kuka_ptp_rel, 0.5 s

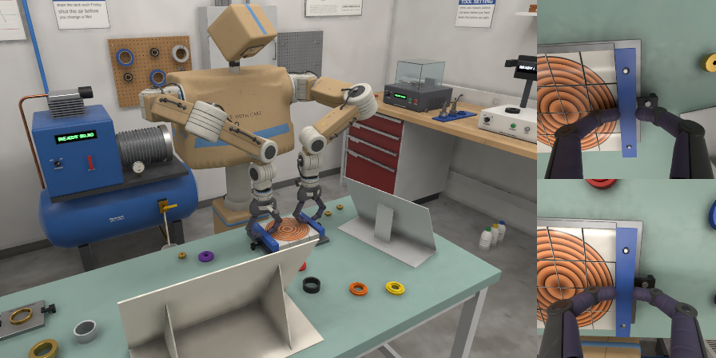R joints 94 -9 -123 95 -56 1 -77, 299 -41 38, 0 0 -100, 1 -100 0, 18, tips 0 -20 130, 0 14 131. L joints 93 10 -123 113 -59 -11 100, 296 139 38, 2 0 -100, -1 100 0, 18, tips 0 19 130, 0 -15 131. Torso joints 617. Base. Camera 1250 -511 728, -81 42 -41, 46 89 -1

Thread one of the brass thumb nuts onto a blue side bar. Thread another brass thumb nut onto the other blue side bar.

R: PTP_REL {A1 1.01, A2 0.25, A3 0.79, A4 0.96, A5 -0.54, A6 0.53, A7 0.61}
R: GRIP(34.7)
R: SET_thumb({thumb_x 0.0, thumb_y -7.1, thumb_z 0.8})
R: SET_index({index_x 0.0, index_y 12.3, index_z 1.3})
L: PTP_REL {A1 1.00, A2 0.22, A3 0.67, A4 0.89, A5 -0.62, A6 0.76, A7 0.67}
L: GRIP(33.9)
L: SET_thumb({thumb_x 0.0, thumb_y 7.2, thumb_z 0.9})
L: SET_index({index_x 0.0, index_y -11.3, index_z 1.2})
